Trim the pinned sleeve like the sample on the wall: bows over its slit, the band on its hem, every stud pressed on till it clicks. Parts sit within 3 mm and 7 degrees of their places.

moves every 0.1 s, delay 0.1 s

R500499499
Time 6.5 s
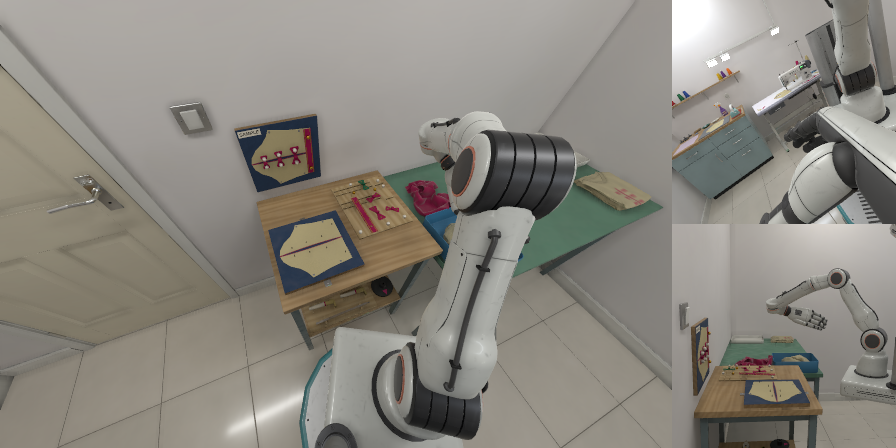C551 R613609344582546467465496406136t521485675i530648677m506649678r482650673l460647646e552545304 E507551

Ri499500500m500497500
Ri497500500m500473498r500485502l500497502
Ri494500500m501438479r501441491l502469509
Ri493500499m502425446r502417458l509424494
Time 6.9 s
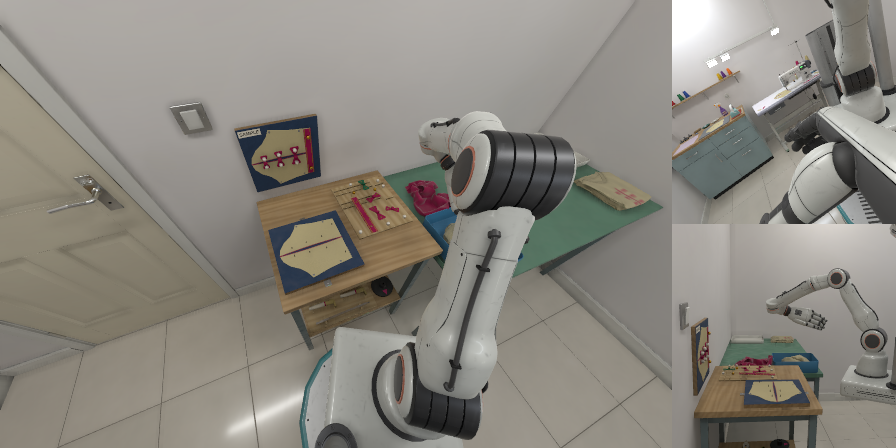C551 R613609344582546467465496406133t521485675i528648677m506629677r482638674l460644648e552545304 E507551

Rm503448440r503433425l510415454
Rm502479459r502471437l506449436
Rm501496485l501487453
Rm500499491l500502483
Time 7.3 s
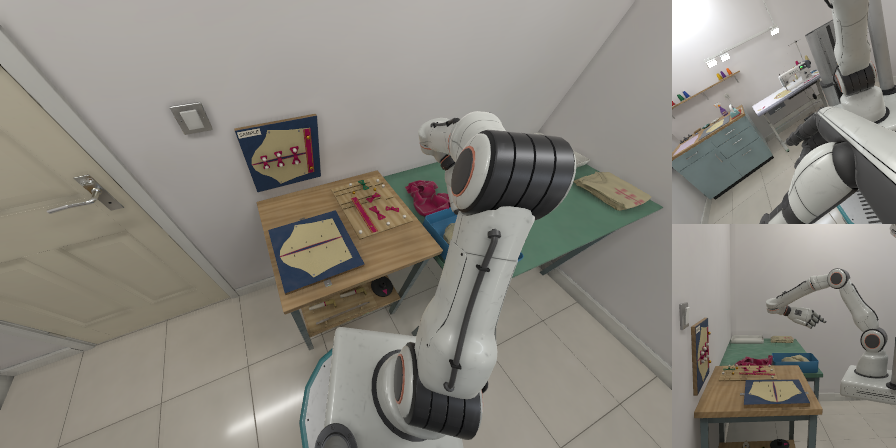C551 R613609344582546467465496406097t521484675i522643678m509562613r485557599l470553598e552545304 E507551

Ri500501500r501500497l501502492
R502501496499499505500t500506501i500496500
R506503493497497513500t500511501i500490500
R509506490497494523500t500514501i500488500
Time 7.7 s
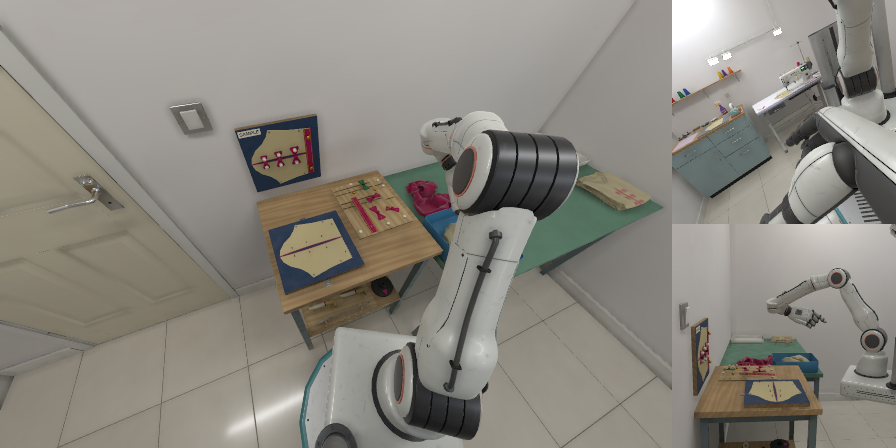C551 R614610344580551467467492406091t522488676i522640678m509562606r486557594l470556585e552545303 E507551

R511510488497491531500t500513500i500489500
R510515488498487538500t500512500i500488500
R508519490501483542500t500512500i500489500
R503518495505480541500t500512500i500489500
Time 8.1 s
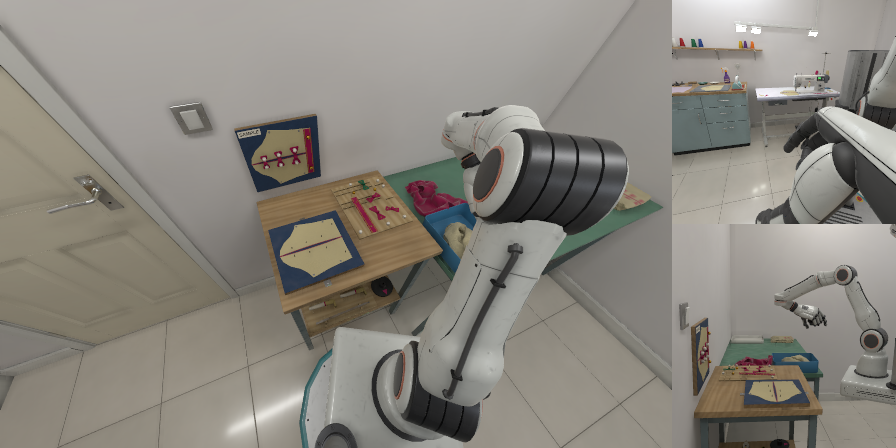C551 R617618340550583476491477403066t522506677i522623678m509562606r486557594l470556585e554541296 E507551

R498517500509478539500t500511500i500488494
R494514506514476536500t500509498i500488488
R492509511518475531500t500509493i501489481
R491503517521474527500t500510485i501490485
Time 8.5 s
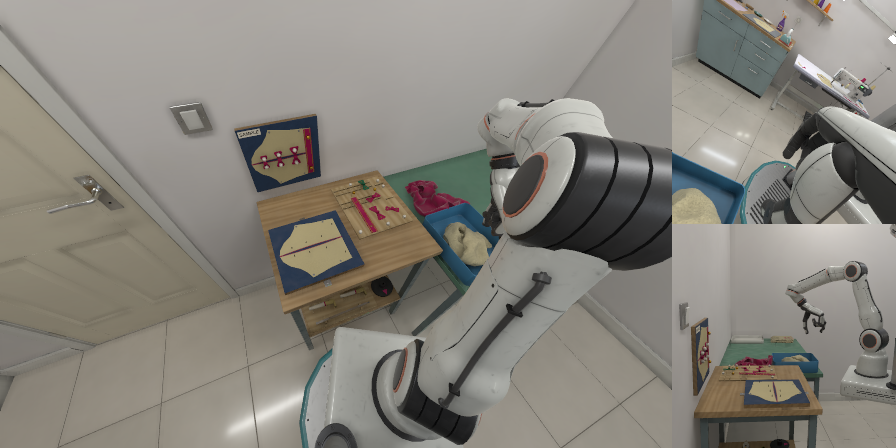C551 R613627342500600499533499406043t522520675i522606668m509562606r486557594l470556585e555536284 E507551

R491497523525473522500t500507486i502490491
R493489527528474516500t500504491i501490498
R495480529530475511500t502507492i501495500
R500471530531477505500t502512494i500495500
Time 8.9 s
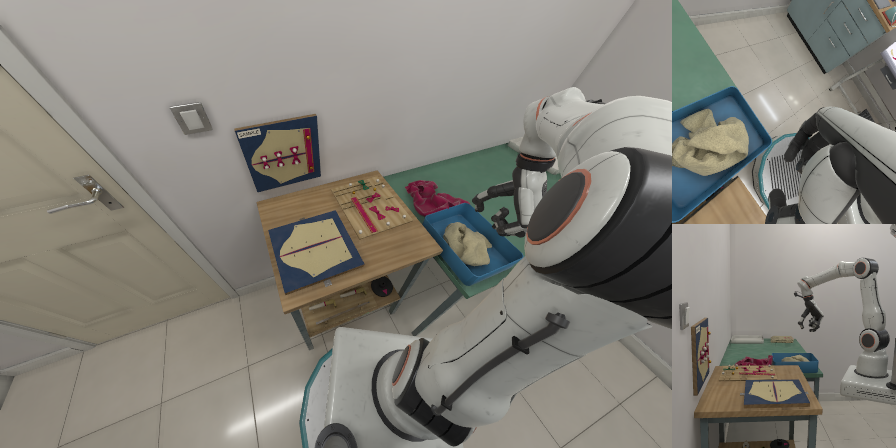C551 R607624355464589527560545434027t522529660i524594657m509562606r486557594l470556585e552532272 E507551

R506464531533479500500i501495500
R512455529533481494500t501507499
R517448525533484488500
R521446518530489485500
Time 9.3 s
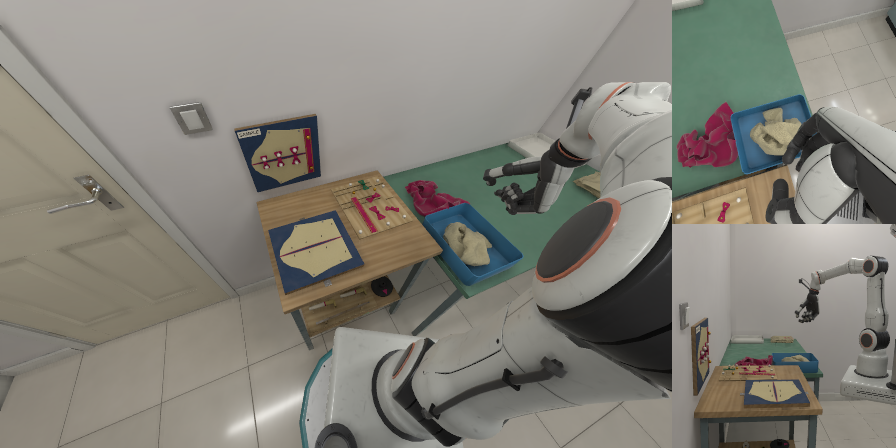C551 R610607370452571551576563484013t524541655i525589657m509562606r486557594l470556585e547530262 E507551

R523448512526494484500t500502500
R521456506521497486500
R516468501514500489500t500502500
R510480500509501493500t500500499i500498499m500500499r499500499l500500499
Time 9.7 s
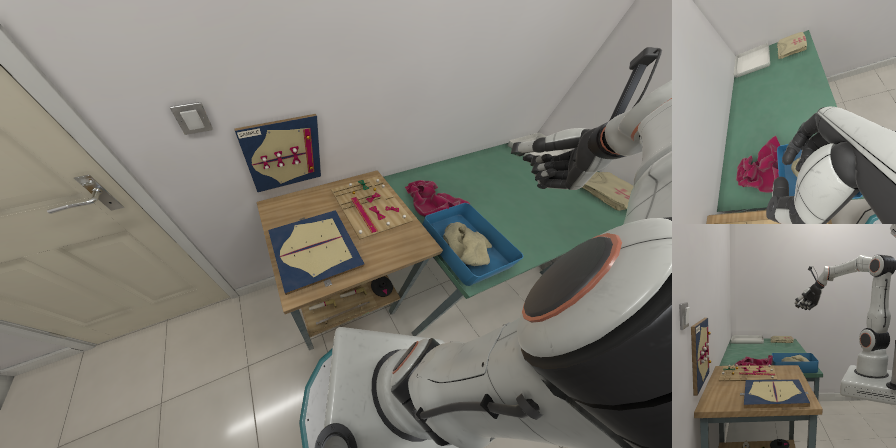C551 R620586376460560570588546512010t524544655i525589657m509562606r486557594l470556585e540530254 E507551

R503493499504501497500t500503498i500495498m500500496r499501497l500500497
Rt500501500i499500500m500501500r500501500l500499500
Rm500500502r500500501l500500501
Ri500502501
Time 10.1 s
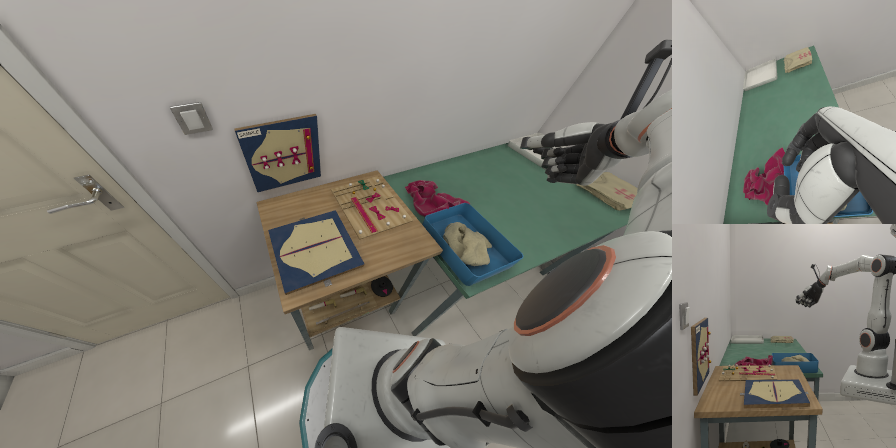C551 R622582376463558573590541514008t524545654i525587656m509562604r486557593l470555584e538530252 E507551

Rm500500501
B500499501
B502496509
B504491522
B507485536
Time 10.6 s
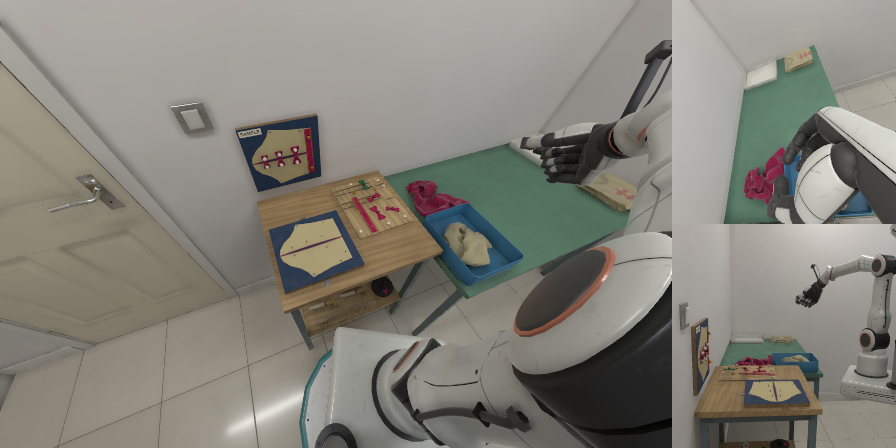C551 R622582376463557573590541513009t524545655i525588657m509562605r486557594l469556585e538530252 E507551

B510480549
B513475560
B514473566
B514472570
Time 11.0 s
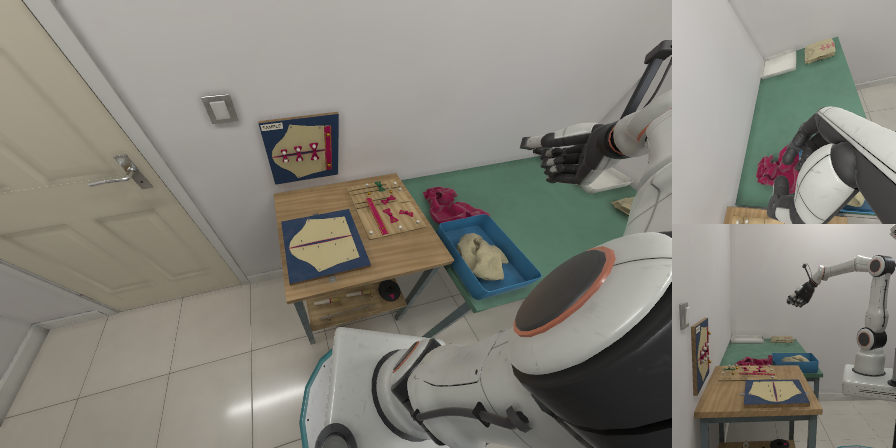C551 R622582376463557573590541513009t524545655i525588657m509562605r486557594l469556585e538530252 E507551

B515471571
B515471570
B513474563
R499499500 B511478557
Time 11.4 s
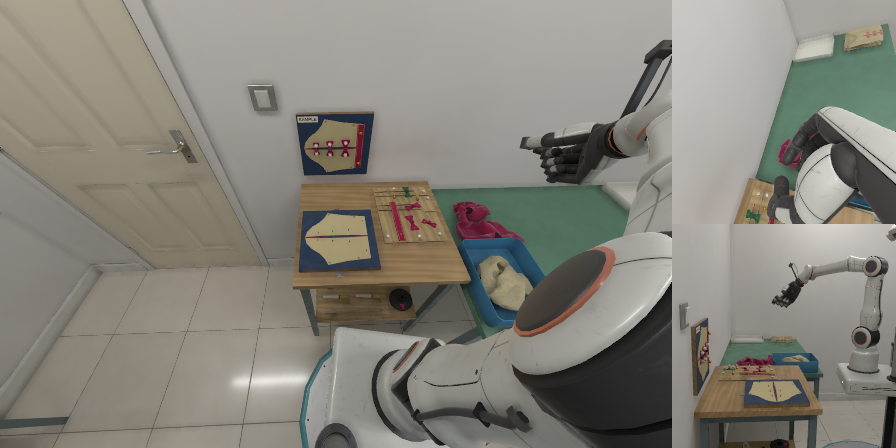C551 R622582376463558573590541513009t524545655i525588657m509562605r486557594l469556585e538530252 E507551

B509482546
B506488531
B503493516
hold
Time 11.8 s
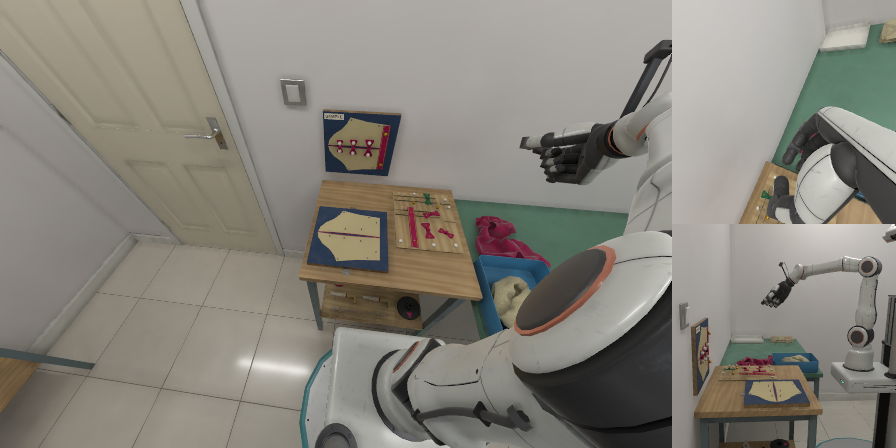C551 R622582377463558573590541513009t524545655i525588657m509562605r486557594l469556585e538530252 E507551

hold
hold
hold
hold
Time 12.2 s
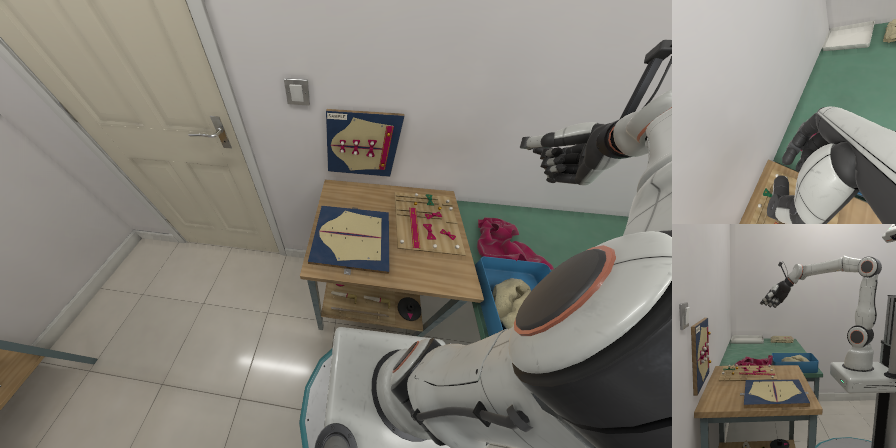C551 R622582377463557573590541513009t524545655i525588657m509562605r486557594l469556585e538530252 E507551

R500501500
R500505500e500505500
R500510499e500512500
R499516499e500517500
R499520500e500519500
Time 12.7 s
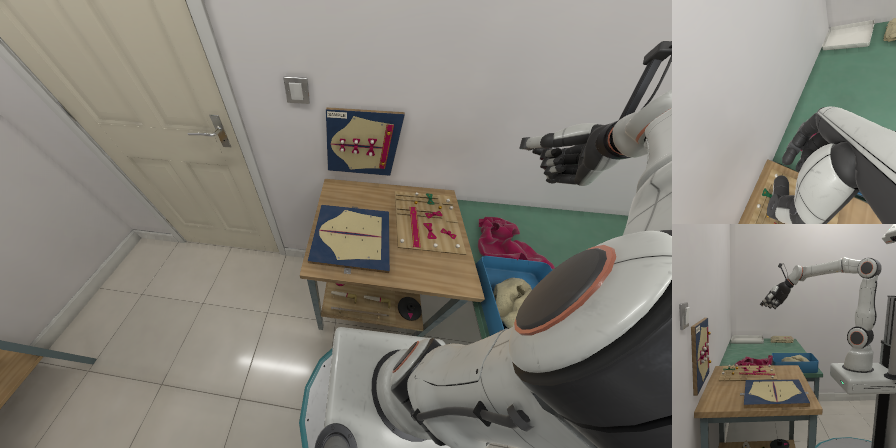C551 R622583377463558573590541513009t524545655i525588657m509562605r486557594l469556585e538530252 E507551

R499524500e500520500
R500524499e500520500
R500521499e500520500
R500519500e500520500
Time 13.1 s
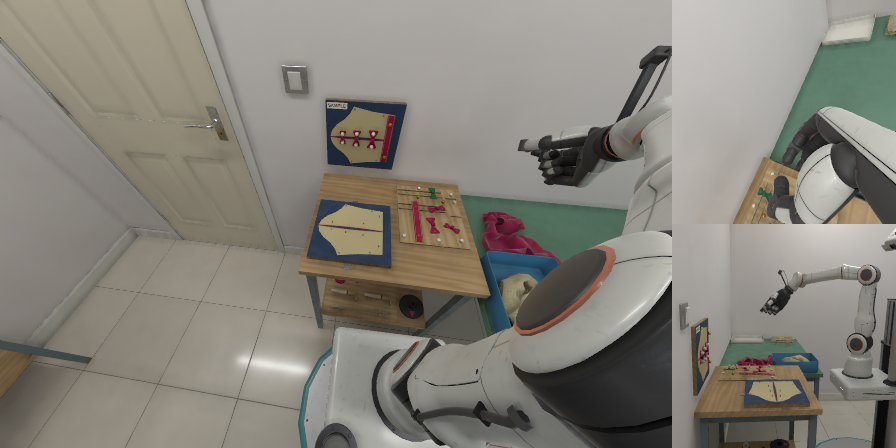C551 R622584376463557573590541513009t524545655i525588657m509562605r486557594l469556585e538530252 E507551

R500519500e500520500
R500519500e500520500
R500519499e500520500
R500520499e500520500
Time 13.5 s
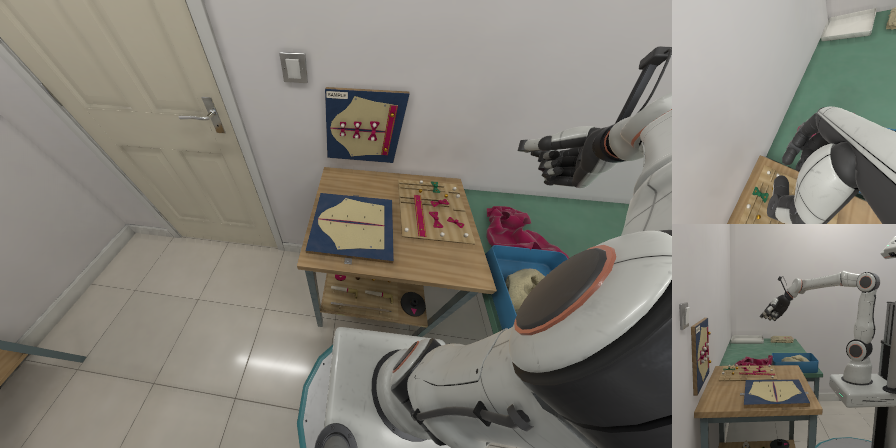C551 R622584377463557573590541513009t524545655i525588657m509562605r486557594l469556585e538530252 E507551

R500519499e500520500
R500519500e500520500
R499518500e500520500
R499518500e500520500
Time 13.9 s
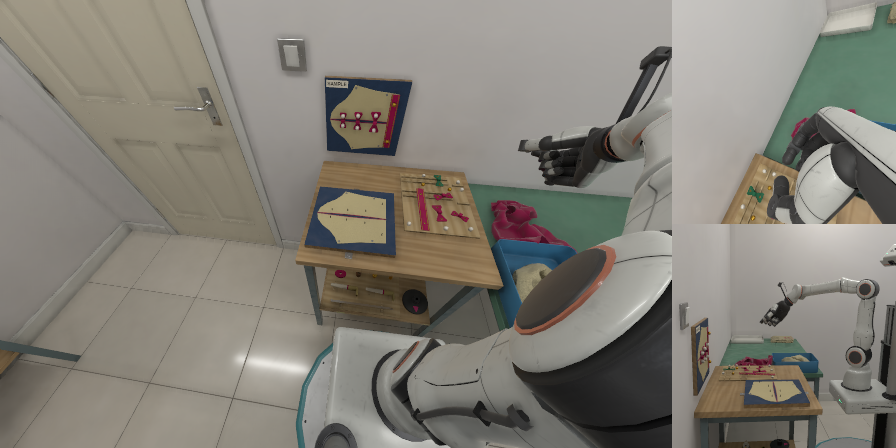C551 R622584376463557573590541513009t524545655i525588657m509562605r486557594l469556585e538530252 E507551

R500519500e500520500
R500521499e500521500
R500520499e500520500
R500519499e500520500
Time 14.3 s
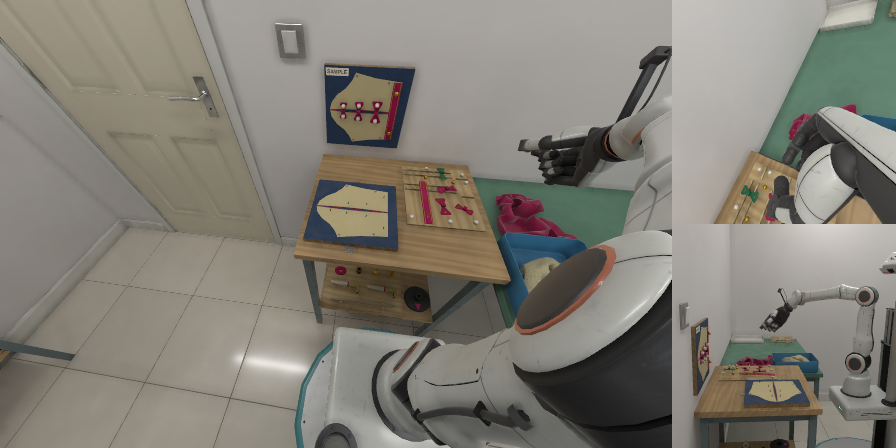C551 R622584377463557573590541513009t524545655i525588657m509562605r486557594l469556585e538530252 E507551

R500517500e500520500
R500515500e500521500
R499511500e500517500
R499505500
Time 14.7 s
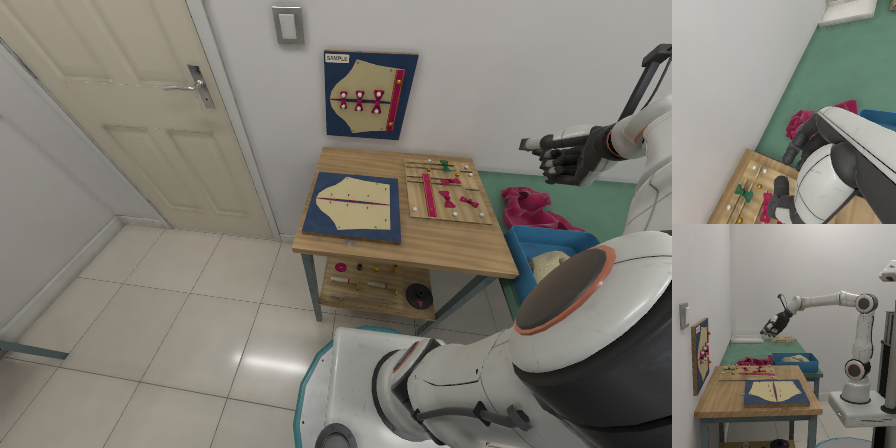C551 R622583377463557573590541513009t524545655i525588657m509562605r486557594l469556585e538530252 E507551

hold
hold
hold
hold
